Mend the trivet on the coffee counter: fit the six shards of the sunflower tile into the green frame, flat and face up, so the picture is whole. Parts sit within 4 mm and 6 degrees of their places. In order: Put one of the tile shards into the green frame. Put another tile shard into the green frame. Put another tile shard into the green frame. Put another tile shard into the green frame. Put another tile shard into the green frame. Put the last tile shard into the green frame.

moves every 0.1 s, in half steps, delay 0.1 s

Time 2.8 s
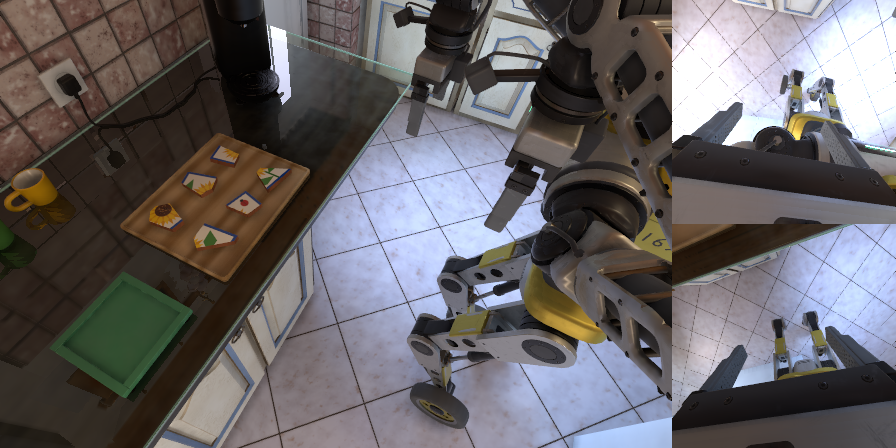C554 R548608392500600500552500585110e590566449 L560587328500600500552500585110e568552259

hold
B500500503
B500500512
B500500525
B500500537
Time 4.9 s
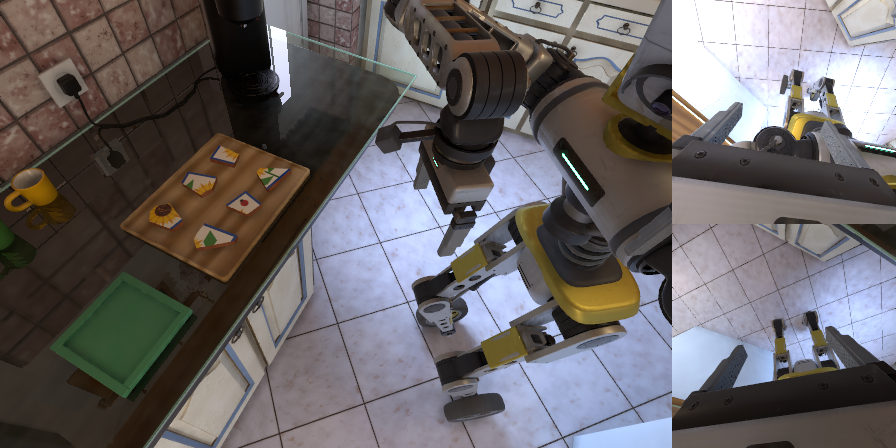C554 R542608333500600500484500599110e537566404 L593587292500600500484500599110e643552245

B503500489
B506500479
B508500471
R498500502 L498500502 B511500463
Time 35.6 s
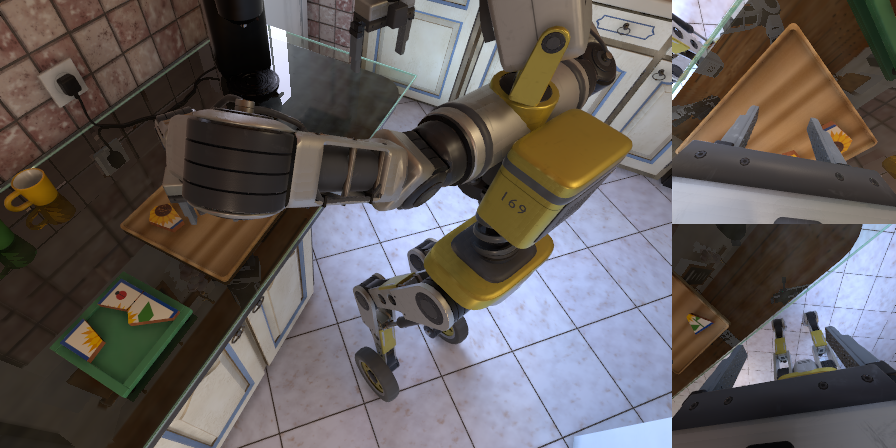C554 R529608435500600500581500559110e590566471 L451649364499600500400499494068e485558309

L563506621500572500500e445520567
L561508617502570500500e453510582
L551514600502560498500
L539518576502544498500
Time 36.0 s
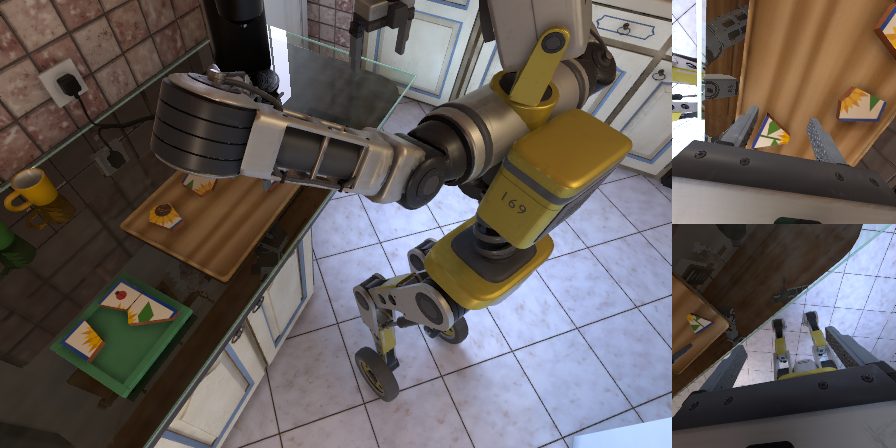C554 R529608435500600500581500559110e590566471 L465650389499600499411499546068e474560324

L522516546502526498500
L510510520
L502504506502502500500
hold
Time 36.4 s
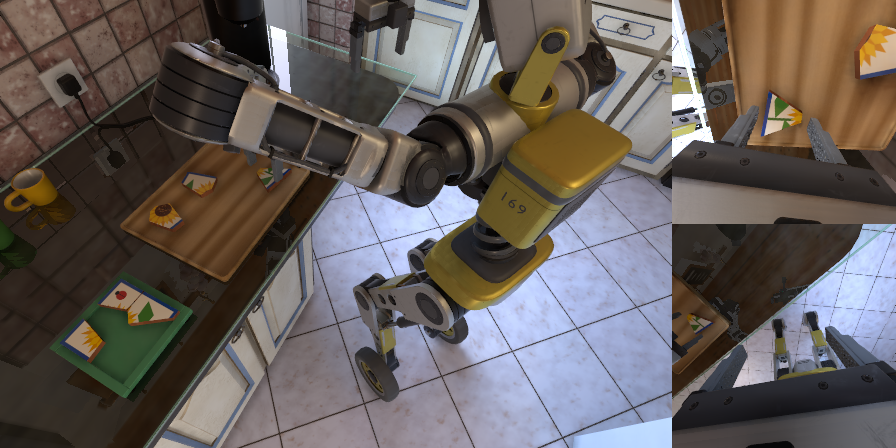C554 R529608435500600500581500559110e590566471 L469653397500600500420500560068e471560336

hold
hold
L498516500
L500530500
L500528500
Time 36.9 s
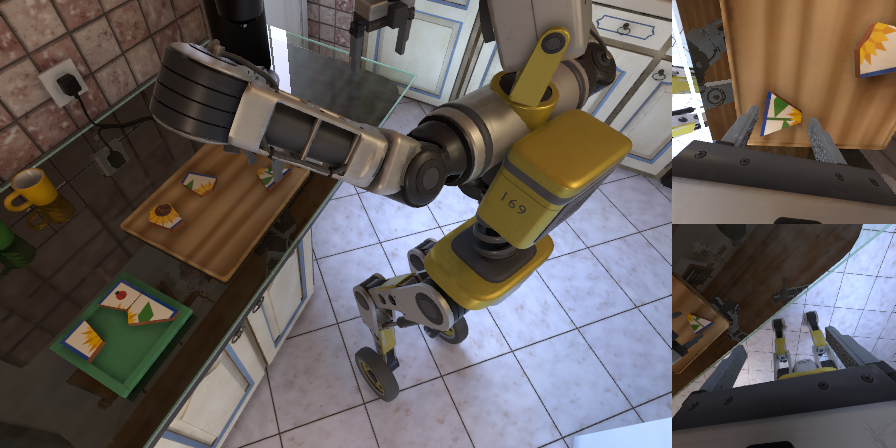C554 R529608435500600500581500559110e590566471 L469655398500600500420500560068e470561337

L500518500
L500510500
hold
hold
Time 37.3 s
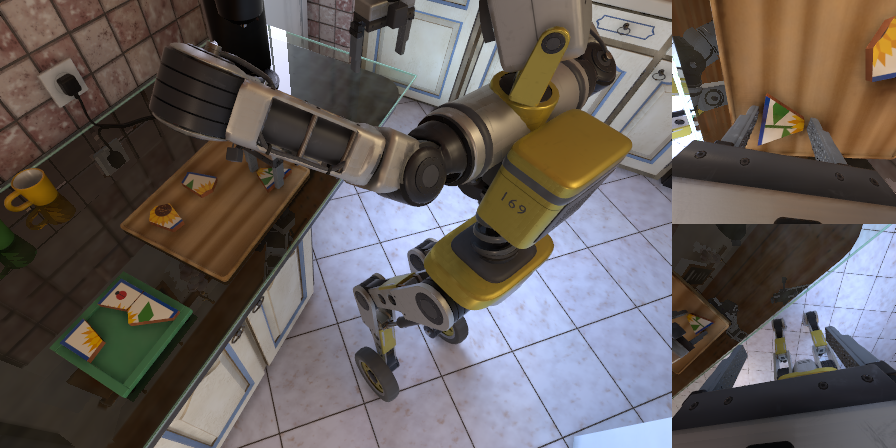C554 R529608435500600500581500559110e590566471 L469659398500600500420500560068e469562339

hold
L500500500500500500483
hold
hold
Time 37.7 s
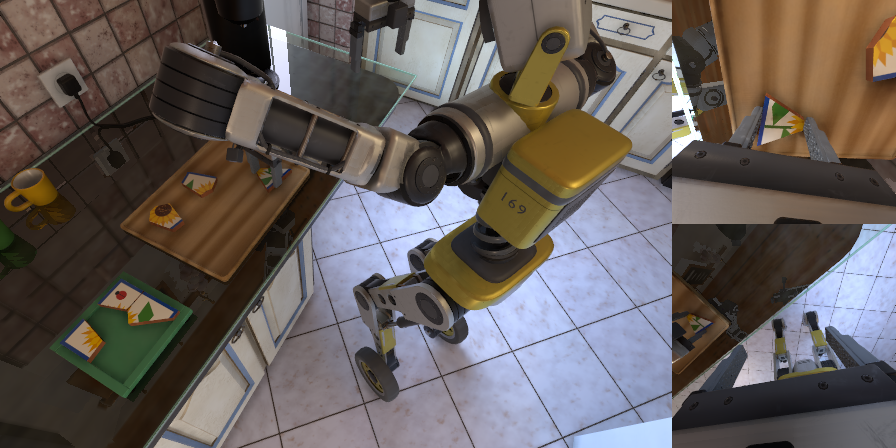C554 R529608435500600500581500559110e590566471 L469659398500600500420500560058e469562339

hold
L498496500500500500492
L498488500
L500472500
L500454498
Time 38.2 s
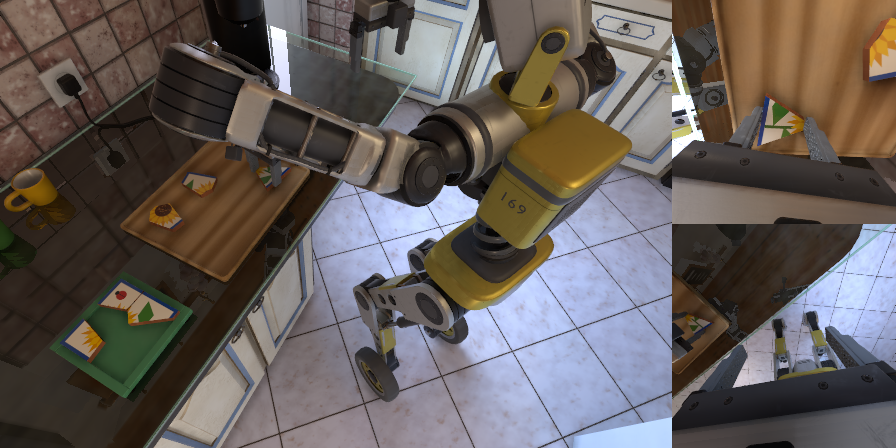C554 R529608435500600500581500559110e590566471 L469657398500600500420500560057e470562338

L496452488
L486466468
L473482442500496500500
L459494416500494500500
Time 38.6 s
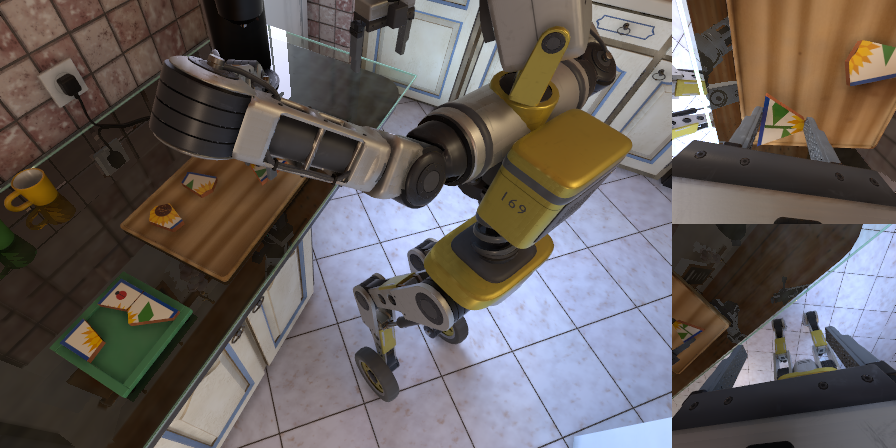C554 R529608435500600500581500559110e590566471 L467649393500600501420499560058e472560331

L453500400498494500500e527530406
L453502394498496500500e543506420
L451500392498494500500
L447500384498494500500
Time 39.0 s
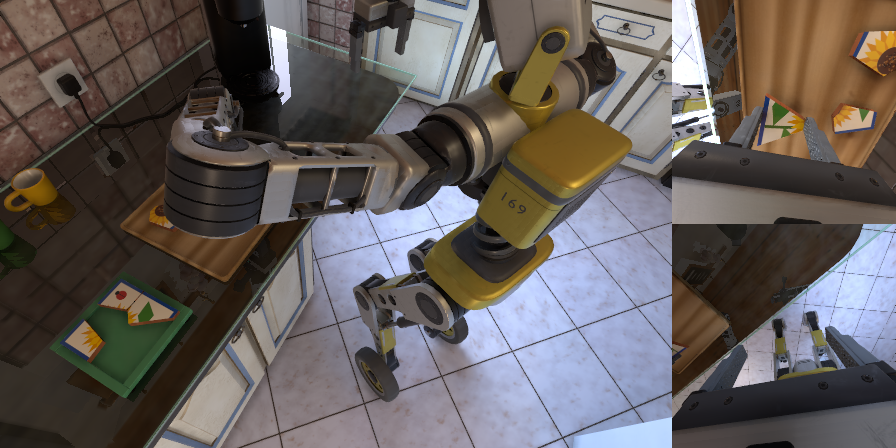C554 R529608435500600500581500559110e590566471 L457649372500600501418500557058e478566311

L443500375498494500500
L441498371498492502500
L439498371498492502500
L439498371498492502500
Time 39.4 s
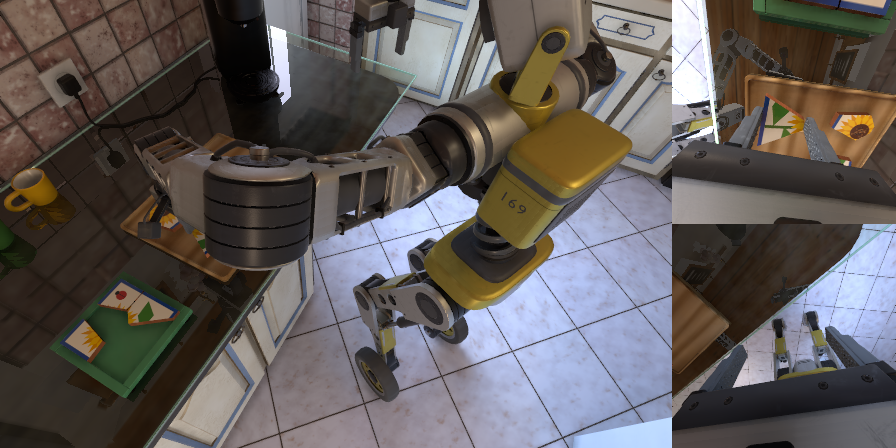C554 R529608435500600500581500559110e590566471 L445649346500600501415500553058e490562300

L439500371498492500500
L441502373498494500500
L443506377498494502500
L451512394498494502500
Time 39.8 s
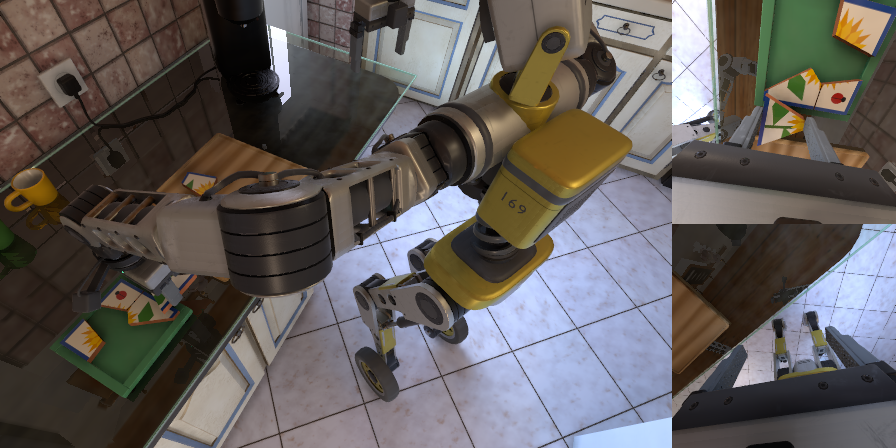C554 R529608435500600500581500559110e590566471 L432649318500600501413500548058e494564295

L463516418
L478514450498498500500
L490508476
L496504494
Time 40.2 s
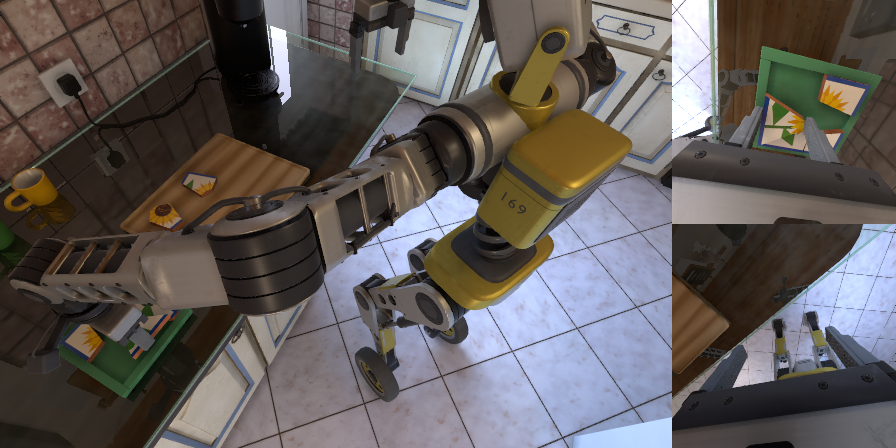C554 R529608435500600500581500559110e590566471 L425652303500600500411500546058e491570294

hold
hold
hold
L500502500
L498508500502498500500
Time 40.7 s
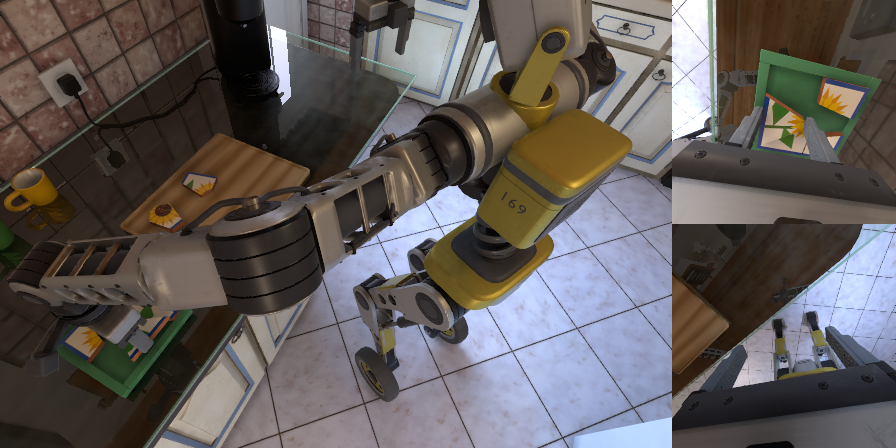C554 R529608435500600500581500559110e590566471 L425653303500600500411500546058e491570294

L498516502
L500518502
L504514502
L506508504
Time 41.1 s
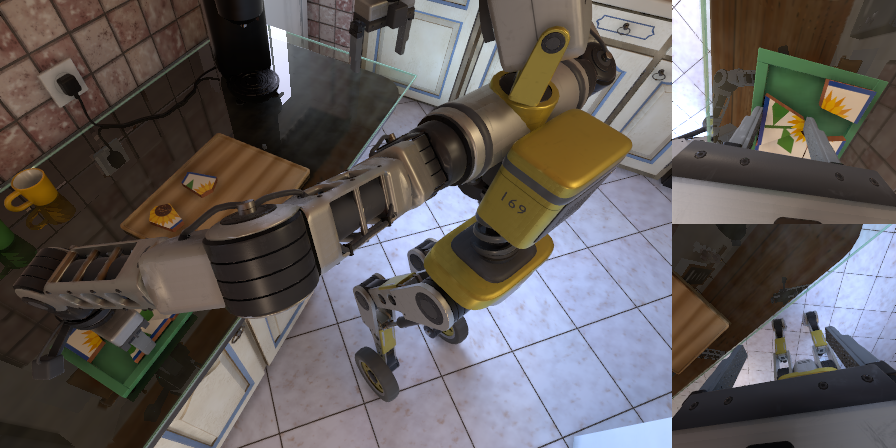C554 R529608435500600500581500559110e590566471 L425656303500600501411500545058e490571294

L506504504
hold
L502502500
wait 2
L500502500500500500510
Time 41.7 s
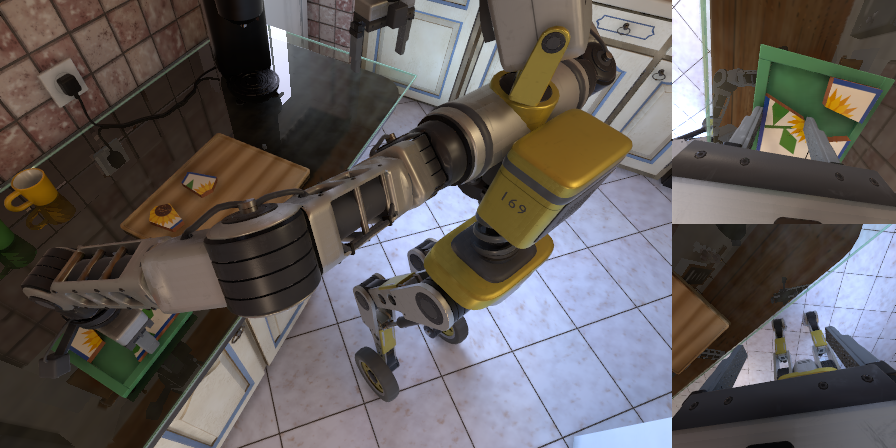C554 R529608435500600500581500559110e590566471 L426657304500600501411500545058e490571294

L500502500500500500506
hold
hold
L500496500
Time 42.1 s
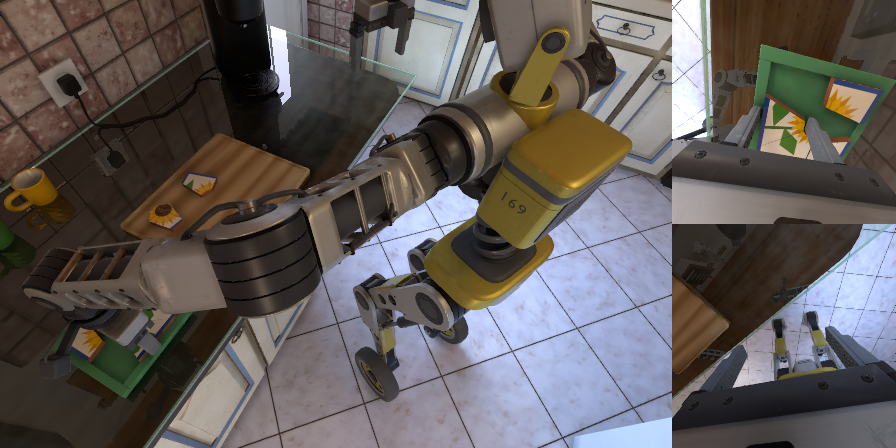C554 R529608435500600500581500559110e590566471 L426657304500600500411500545064e490571294

L500490500
L500478502
L500466504
L502466520500502500503
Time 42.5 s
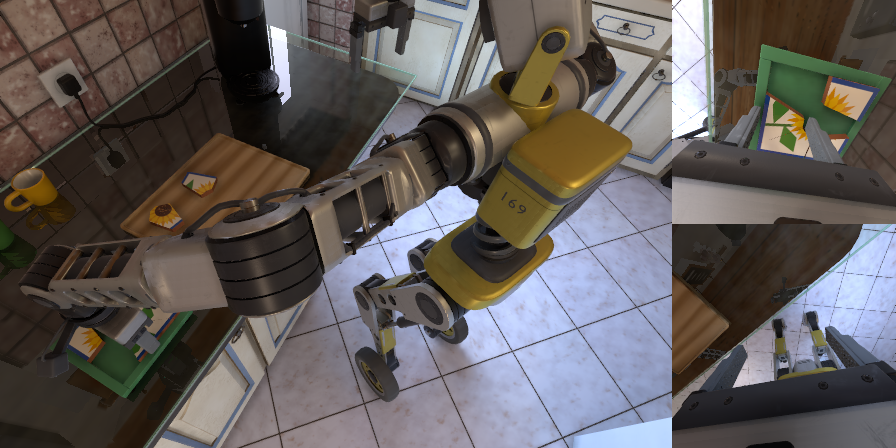C554 R529608435500600500581500559110e590566471 L426655304500600501411499546064e491570294

L502478546500506500500
L503490576500510500504
L505496606500512500500
L507500626500514500504
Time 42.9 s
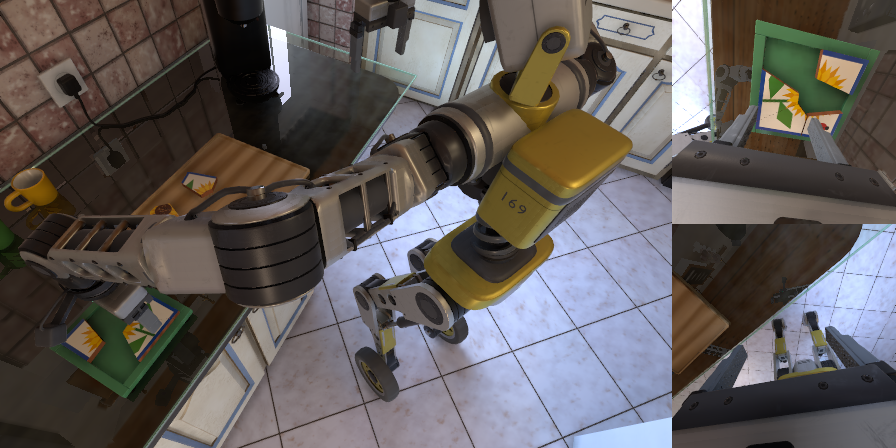C554 R529608435500600500581500559110e590566471 L426649314500600501413499549071e491568295

L509500634500516500500
L509500636500516500505
L507500636500516500500
L507502612500514500505
